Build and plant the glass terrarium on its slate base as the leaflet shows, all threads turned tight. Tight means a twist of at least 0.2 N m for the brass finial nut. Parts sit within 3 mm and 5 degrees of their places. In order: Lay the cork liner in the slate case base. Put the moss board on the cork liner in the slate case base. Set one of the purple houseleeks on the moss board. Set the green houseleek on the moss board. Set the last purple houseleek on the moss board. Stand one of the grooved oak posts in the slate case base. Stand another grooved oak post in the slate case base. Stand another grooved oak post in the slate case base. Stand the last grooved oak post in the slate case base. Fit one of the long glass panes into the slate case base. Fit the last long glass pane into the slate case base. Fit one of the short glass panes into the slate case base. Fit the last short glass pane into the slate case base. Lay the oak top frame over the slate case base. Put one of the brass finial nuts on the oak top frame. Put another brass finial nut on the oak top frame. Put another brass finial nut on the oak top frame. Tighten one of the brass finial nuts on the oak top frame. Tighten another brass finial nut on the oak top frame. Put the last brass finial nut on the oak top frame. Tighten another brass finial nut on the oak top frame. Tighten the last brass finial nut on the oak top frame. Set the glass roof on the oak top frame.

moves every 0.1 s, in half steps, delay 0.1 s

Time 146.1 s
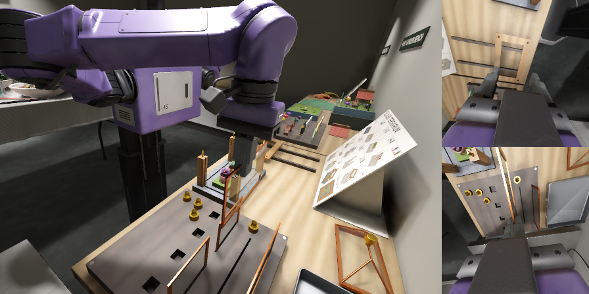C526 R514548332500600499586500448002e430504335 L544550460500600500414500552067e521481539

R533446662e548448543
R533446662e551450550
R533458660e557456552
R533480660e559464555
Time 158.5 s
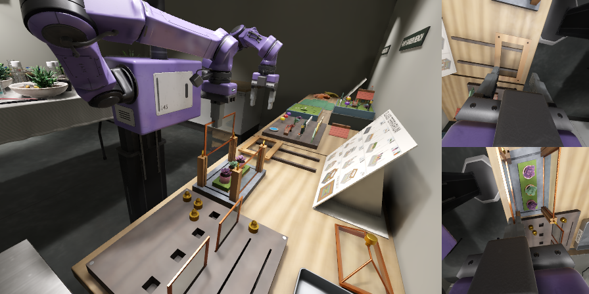C526 R499554399500600500586500448002e435490345 L544550460500600500414500552067e521481539

R500588502e524538486
R500598500e528544485
R500598500e528546485
R500582500e521538488
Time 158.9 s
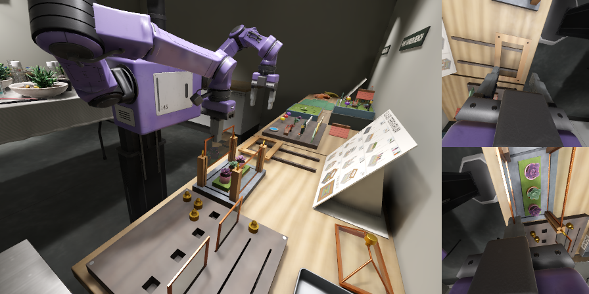C526 R499567399500600500586500448002e439494343 L544550459500600500414500552067e521481539

R498564500
R498544502
R498530502
hold
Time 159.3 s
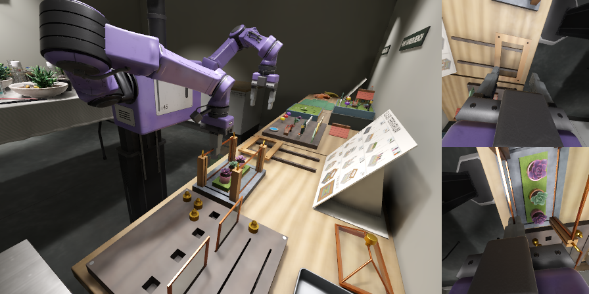C526 R499578399500600500586500448002e442500342 L544550459500600500414500552067e521481539

R500506500
hold
hold
R500502500500500500516
hold
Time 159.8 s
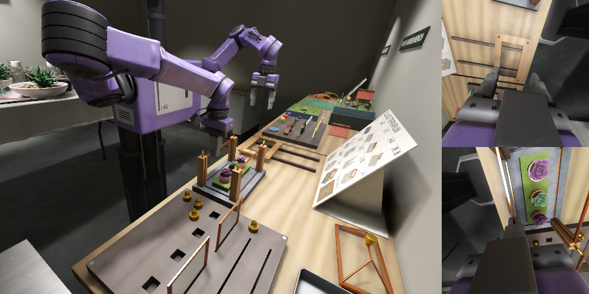C526 R499579399500600500586500448002e443500342 L544550460500600500414500552067e521481539

hold
hold
R500490500
R500474500
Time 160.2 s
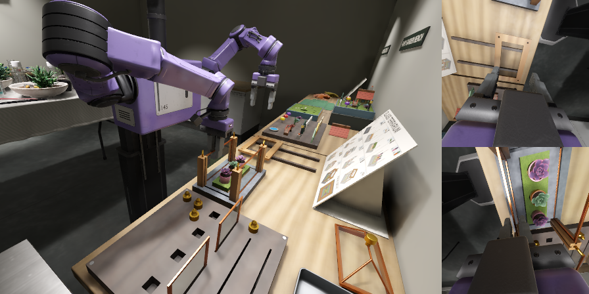C526 R499579399500600500586500448018e443501342 L544550460500600500414500552067e521481539

R501446490500500500506
R505414472e464472498
R510408441e449480488
R516428403e442500476
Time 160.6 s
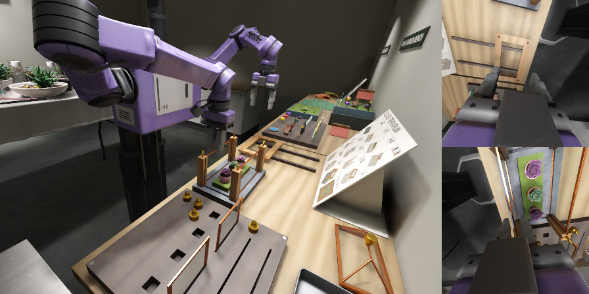C526 R500571397500600500586500448024e440498342 L544550460500600500414500552067e521481539

R522460372e443520468
R526488352e447534466
R527504344e455540469
R527510340
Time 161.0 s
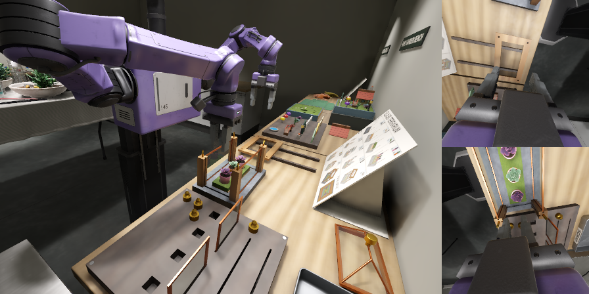C526 R503564378500600501586500448024e431499338 L544550459500600500414500552067e521481539

R527510340
R527510340
R526522348
R523546360e501542486
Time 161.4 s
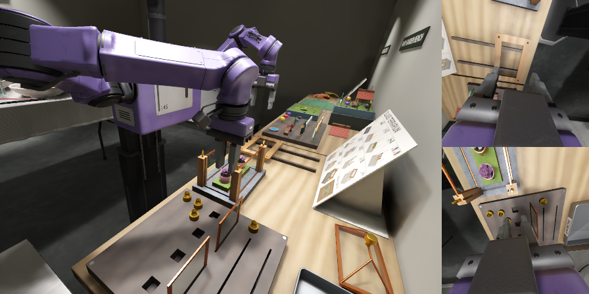C526 R507565353500600501586501448024e426505334 L544550460500600500414500552067e521481539

R518570391e505548487
R511586431
R506582466
R503564490
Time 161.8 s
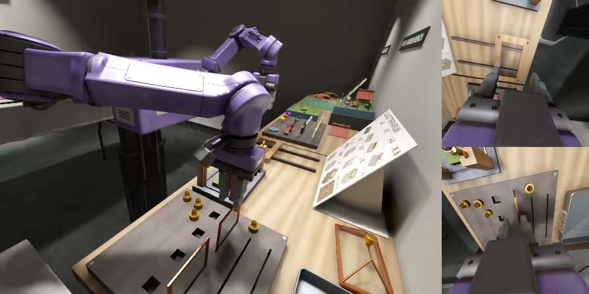C526 R510575336499600501586501448024e427511332 L544550459500600500414500552067e521481539

R502542498
R500524502
hold
hold
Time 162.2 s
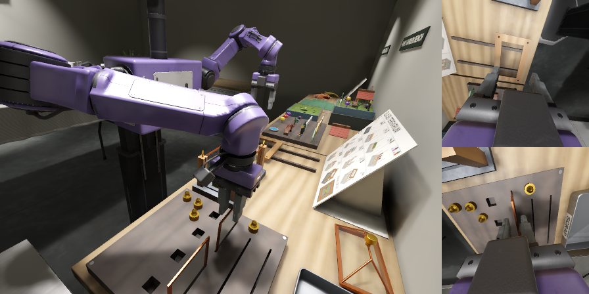C526 R510582335500600500586500448024e427514332 L544550460500600500414500552067e521481539

hold
hold
R502500500500500500476
hold
hold
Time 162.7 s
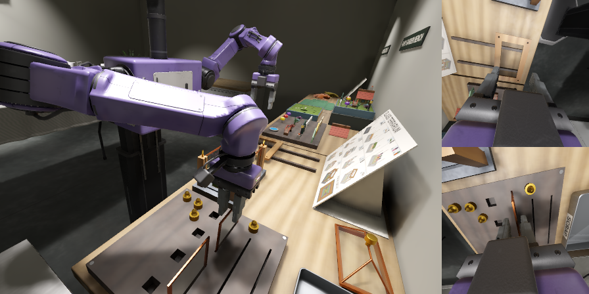C526 R510582335500600500586500448016e427515331 L544550460500600500414500552067e521481539

R500500500
R500494500
R500468500
R500436500
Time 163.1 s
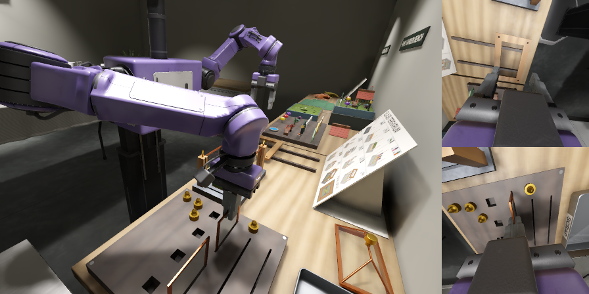C526 R510582335500600500586500448002e428515332 L544550459500600500414500552067e521481539

R500404502500508500500e491466507
R499384506500518500500
R503368525500536500500
R509362547500554500500
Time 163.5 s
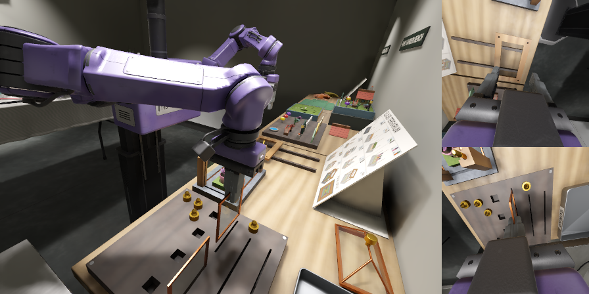C526 R510568336500600500583500444002e427510332 L544550459500600500414500552067e521481539

R517372582500566500500e522418539
R524392613500572500500e531418548
R529420640500570500500e543424553
R534442654500566500500e550426562
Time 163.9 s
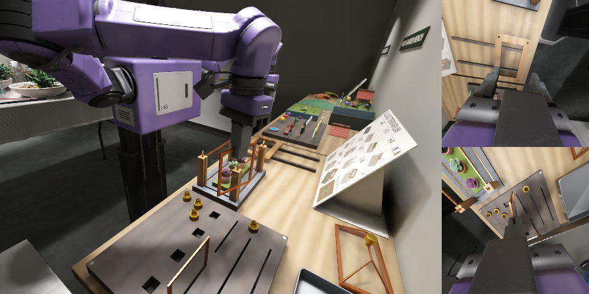C526 R513548348500600500559500419002e429498338 L544550459500600500414500552067e521481539

R535456661502564500500e555430570
R535462663502562500500e556432578
R535464665502562500500e557434589
R535464665500562500500e558438597
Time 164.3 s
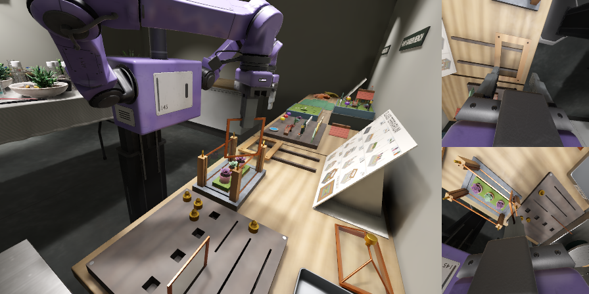C526 R519541373500600500527500404002e437486348 L544550459500600500414500552067e521481539

R535466665500562500500e557444607
R535470665502564500500e554452612
R535490663502570498500e552462616
R534516652502576498500e550474614
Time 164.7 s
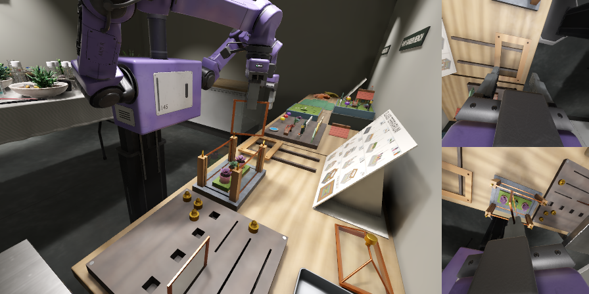C526 R524536399499600499493499400002e446477364 L544550460500600500414500552067e521481539

R525554619500574498500e544488593
R518578578500564498500
R510578541502546498500
R504560515502528498500
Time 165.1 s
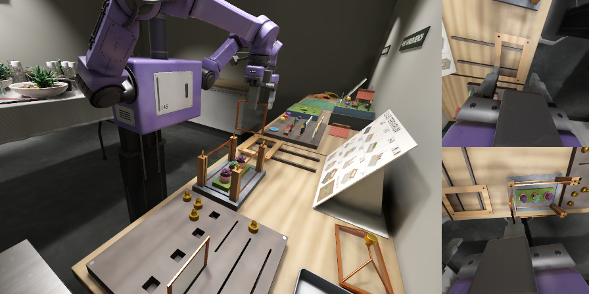C526 R528543418500600499456499410002e454473380 L544550460500600500414500552067e521481539

R502536504
R500520500500506500500
hold
hold
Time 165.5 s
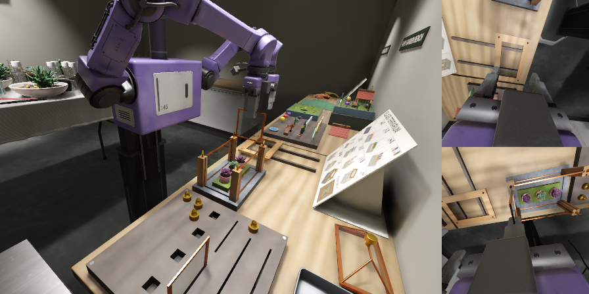C526 R529550419500600500448500414002e455474383 L544550459500600500414500552067e521481539

R500500500
hold
hold
hold
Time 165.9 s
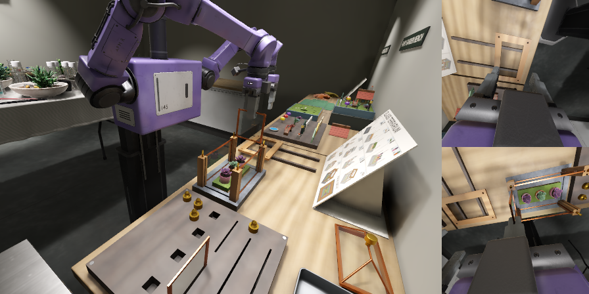C526 R529550419500600500448500414002e456474383 L544550460500600500414500552067e521481539

hold
R500502500
R502504500500498500500
R502506500
R500508500
R500510500
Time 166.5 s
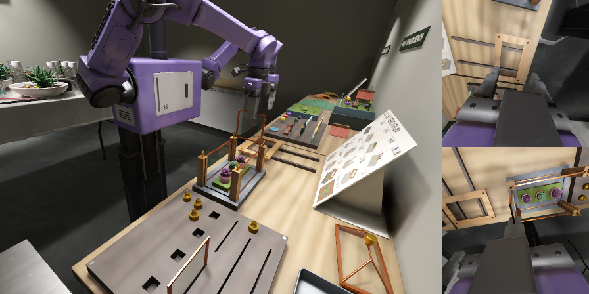C526 R529550419500600500449500414002e456474383 L544550460500600500414500552067e521481539

R498514500
hold
hold
R500502500
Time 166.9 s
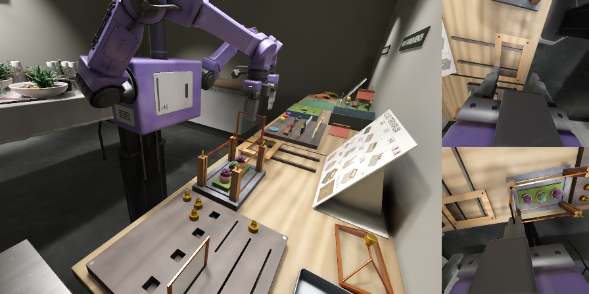C526 R529552419500600500449500414002e456475383 L544550460500600500414500552067e521481539

hold
hold
R500518500
R500538500
R500568500e521520492
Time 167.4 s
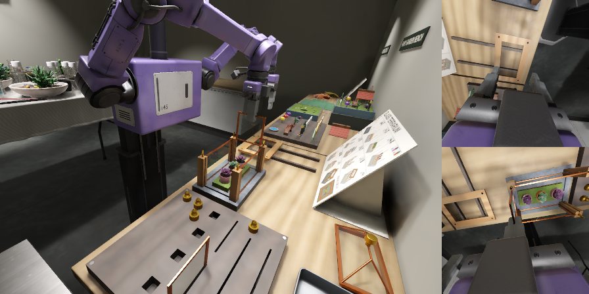C526 R529553419500600500449500414002e457475383 L544550460500600500414500552067e521481539

R500588498
R500598498
R498598498
R498582500
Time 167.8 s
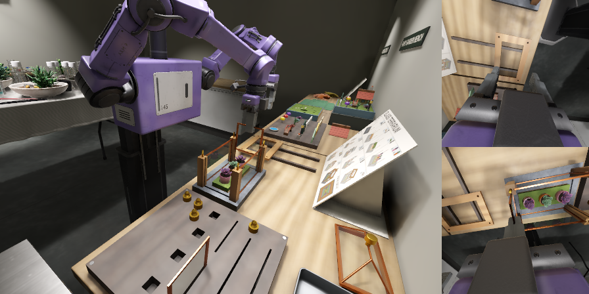C526 R529565419500600500449500414002e461479382 L544550460500600500414500552067e521481539

R498564502
R500544500
R500530500
R500518500
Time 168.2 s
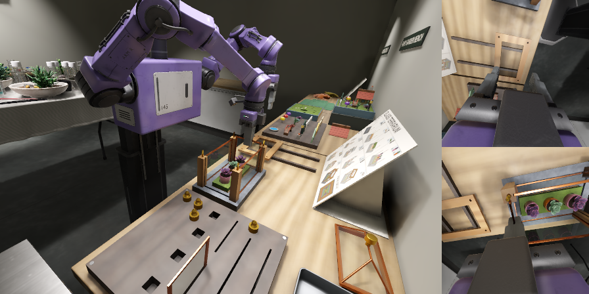C526 R529577419500600500449500414002e464482383 L544550460500600500414500552067e521481539

hold
hold
hold
R500502500500500500516
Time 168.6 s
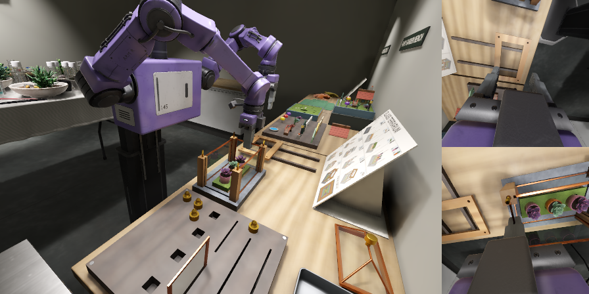C526 R529579419500600500449500414002e465483383 L544550460500600500414500552067e521481539

hold
hold
hold
R498488500
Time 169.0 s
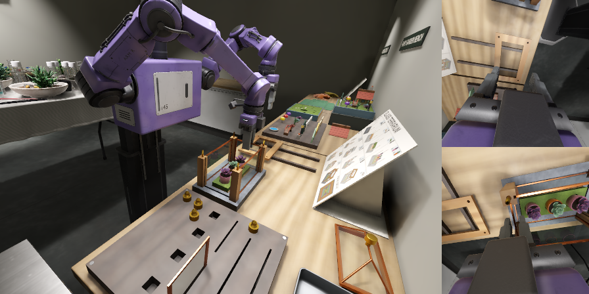C526 R529579419500600500449500414018e465483383 L544550460500600500414500552067e521481539

R498470500e489492491
R497438494500490500500
R494400481500472500500
R487384454500454500506
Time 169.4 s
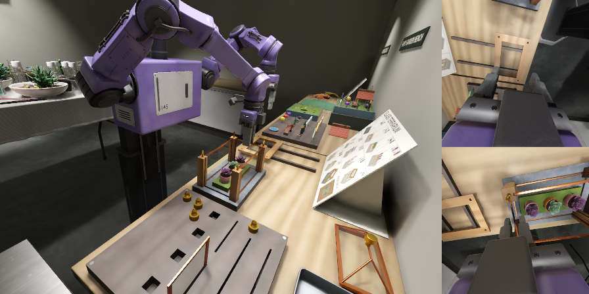C526 R529574419500600500451500413018e464482382 L544550460500600500414500552067e521481539

R475392419500440500500e436480419
R462424383500436500500e428496398
R455460358500438500500e426512385
R450492344500444502500e422526385
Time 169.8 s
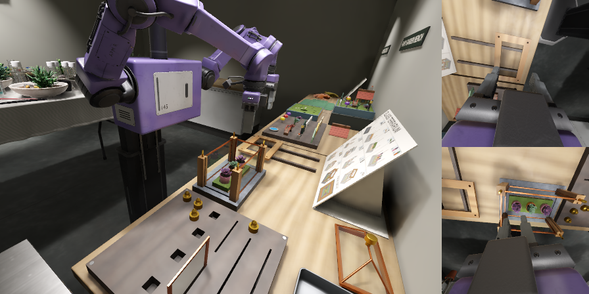C526 R525558406501600500479500402024e455478372 L544550460500600500414500552067e521481539

R447508339500448502500e421536389
R447516339500448502500e419544397
R447518339498448502500e418550405
R447520339498448502500
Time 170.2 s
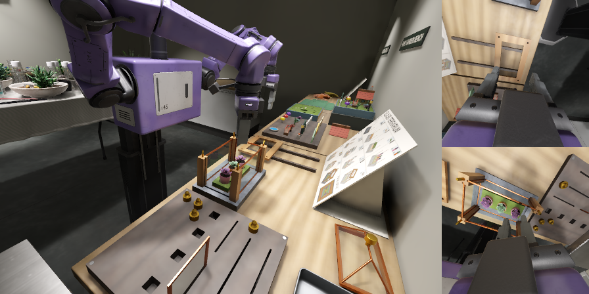C526 R517558381501600501509501400024e442483354 L544550460500600500414500552067e521481539

R447520339498450502500
R445520337500450502500
R447520337500450500500e422564441
R447520337498450500500e427566450
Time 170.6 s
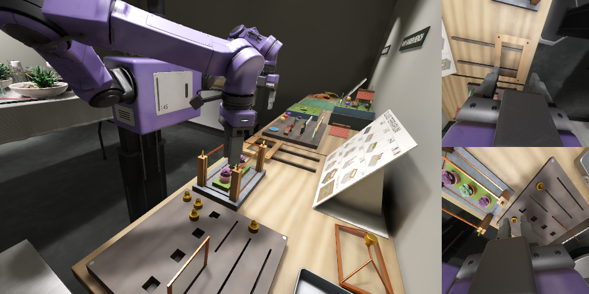C526 R509561356500600501535500407024e429491342 L544550459500600500414500552067e521481539

R447520339498448500500e434564459
R447518337498448502500e443558468
R447518337498448502500
R448528344498448502500
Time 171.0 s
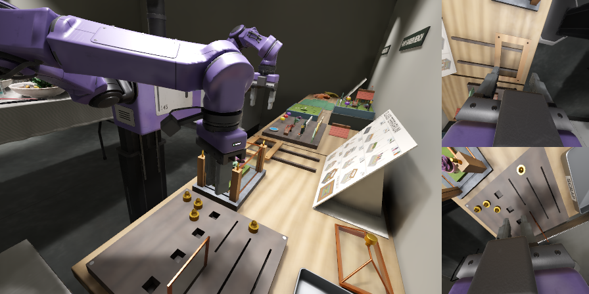C526 R501563331501600501560500420024e418501334 L544550459500600500414500552067e521481539

R450546350498446500500
R459570379498448500500
R473590419498458500500
R484590458498470502500
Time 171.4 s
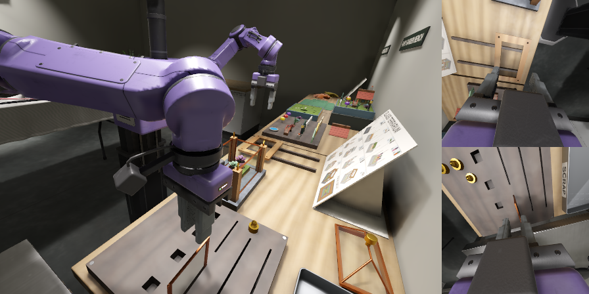C526 R493570309501600501580500440024e413509331 L544550459500600500414500552067e521481539

R494572483e503532492
R498546496
R500526500
R500514500
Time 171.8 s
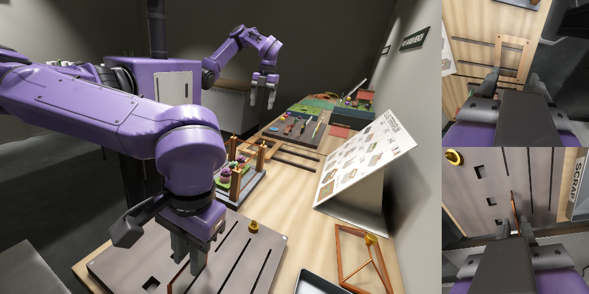C526 R492581305500600500586500448024e413514330 L544550459500600500414500552067e521481539

hold
hold
hold
hold
R500500500500500500476 L506482503500500500477e503508506
